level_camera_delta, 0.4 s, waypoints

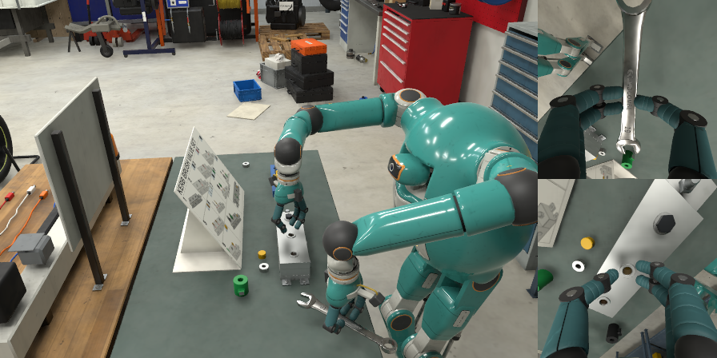R 32 738 1040, 0 100 0, 77 0 64, 23, tips 0 -21 146, 12 19 147, -12 19 147. L 136 728 673, 9 99 11, -65 14 -74, 12, tips 0 17 130, 12 -13 131, -12 -12 131. Base. Camera 830, -2 49 87, 100 4 0

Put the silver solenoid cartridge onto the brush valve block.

R488483650499511500505t500497500i500503500m500502500 L500499500500500500488t500487492i500514491m500513492 B500500500
